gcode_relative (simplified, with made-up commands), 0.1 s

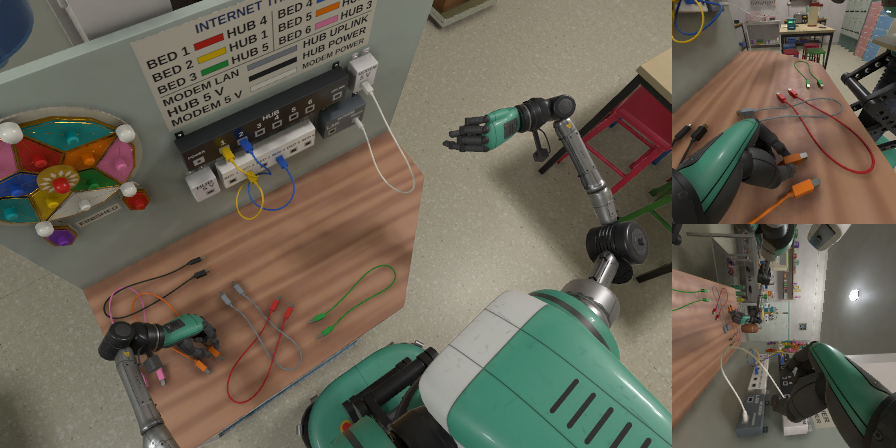R 511 -315 323, 67 53 -52, -39 84 37, 17, tips 15 25 124, 15 70 125, 6 43 74, -10 40 66, -21 39 59. L 453 356 15, -53 -16 -83, -30 95 0, 1, tips 16 -35 125, 16 -59 127, 7 -43 74, -10 -41 66, -22 -39 59. Base. Camera 237 261 1099, 28 -29 -92, -55 -83 9

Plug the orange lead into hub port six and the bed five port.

T1 G91 G1 X0.0 Y0.0 Z0.0 A0.0 B0.0 C0.0 S16.8
T2 G91 G1 X0.0 Y0.0 Z0.0 A0.0 B0.0 C0.0 S0.0
T2 M100 (thumb) 1.2 -10.8 -4.7
T2 M100 (index) 2.2 10.5 -5.2
T2 M100 (middle) 0.0 0.1 -2.1
T2 M100 (ring) 0.0 0.0 -2.0
T2 M100 (little) 0.4 0.0 -1.0
